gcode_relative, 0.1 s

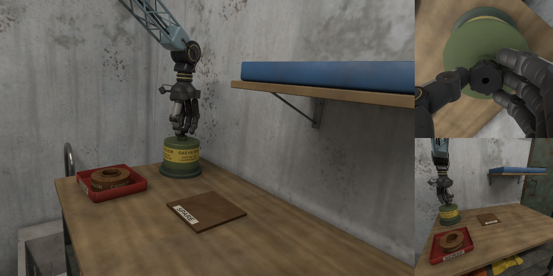R 877 202 172, -1 0 -100, 86 50 -1, 38, tips 0 -29 176, 30 24 177, 0 32 179, -30 24 177. Camera 359 -614 379, 60 76 -24, 79 -61 6

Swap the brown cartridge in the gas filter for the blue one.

G91 G1 X0.4 Y0.9 Z-0.1 A-0.1 B0.0 C-10.0 S23.7
M100 (index) 0.0 1.1 -0.1
M100 (middle) 0.0 1.1 0.1
